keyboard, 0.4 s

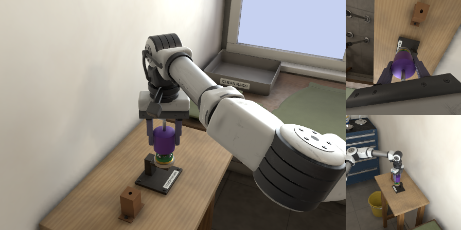R -15 472 638, 0 100 0, -100 0 -1, 51. Camera 1451, 1 53 85, 100 -1 0

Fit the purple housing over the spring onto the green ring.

> f24 x8
